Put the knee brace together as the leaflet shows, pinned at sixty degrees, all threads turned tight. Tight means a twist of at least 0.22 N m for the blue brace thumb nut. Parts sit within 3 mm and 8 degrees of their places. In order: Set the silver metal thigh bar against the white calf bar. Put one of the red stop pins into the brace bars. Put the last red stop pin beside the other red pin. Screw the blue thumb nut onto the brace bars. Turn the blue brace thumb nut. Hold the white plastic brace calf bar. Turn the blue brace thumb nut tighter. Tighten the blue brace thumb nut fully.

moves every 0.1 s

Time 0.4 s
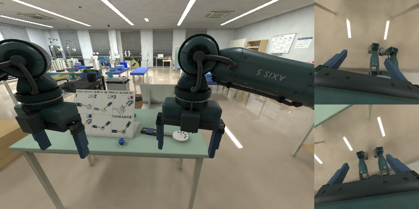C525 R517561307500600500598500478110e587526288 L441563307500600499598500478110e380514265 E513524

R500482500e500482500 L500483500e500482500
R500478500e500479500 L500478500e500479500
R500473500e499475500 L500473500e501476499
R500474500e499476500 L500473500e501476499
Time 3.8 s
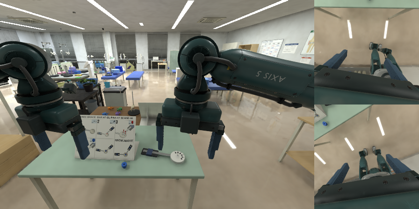C525 R517562307500600500598500478110e588525288 L441564307500600499598500478110e381514264 E513524

B497519483
B497521481
B497523479
B497524478
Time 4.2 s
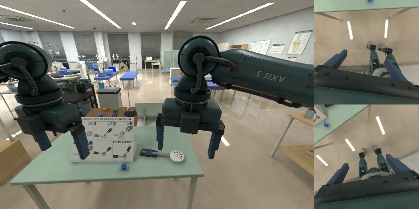C525 R517562307500600500598500478110e588525288 L441564307500600499598500478110e381514264 E513524

B497526476
B497528474
B496530472
B496532471
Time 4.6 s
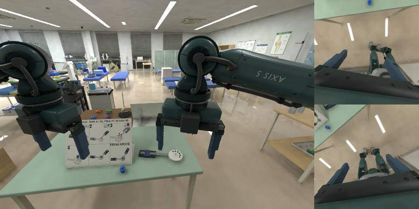C525 R517562307500600500598500478110e588525288 L441564307500600499598500478110e381514263 E513524

B496533470
B496534469
B496535467
B495537466
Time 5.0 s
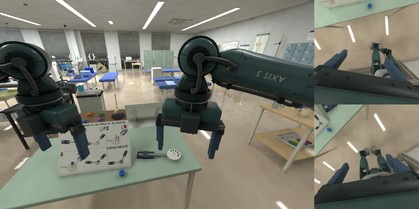C525 R517562307500600500598500478110e588525289 L441564307500600499598500478110e381514263 E513524

B495538465
B495539465
B496540464
B496541463
